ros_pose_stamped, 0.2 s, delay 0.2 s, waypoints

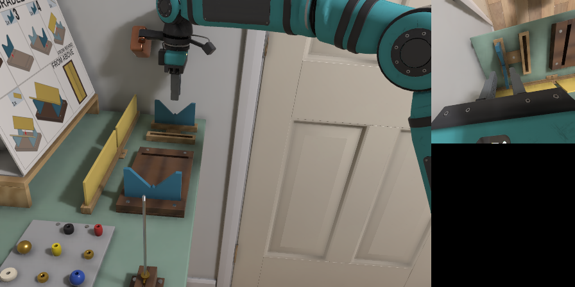R 648 -600 907, 0 0 -100, 11 99 0, 28. Camera 645 333 1283, -11 -87 -49, -99 8 8
pose: {position: {x: 0.6477, y: -0.5996, z: 0.9071}, orientation: {x: -0.055, y: -0.998, z: -0.002, w: 0.000}}
gripper: {position: 0.0285}

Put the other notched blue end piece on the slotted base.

pose: {position: {x: 0.6481, y: -0.5996, z: 0.8975}, orientation: {x: -0.055, y: -0.998, z: -0.002, w: 0.003}}
